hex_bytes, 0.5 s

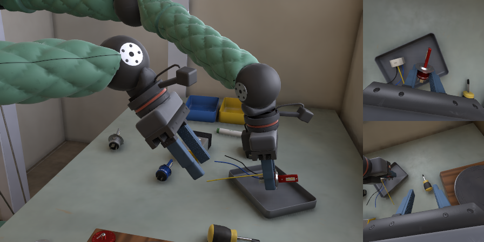R 38 289 524, 62 77 -15, -23 0 -97, 47. L 201 392 646, 23 97 -7, -27 0 -96, 29. Camera 440, 1 38 93, 100 -3 0

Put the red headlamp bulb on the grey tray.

8008047F280080080091B7B180D92E7FE840839FF2
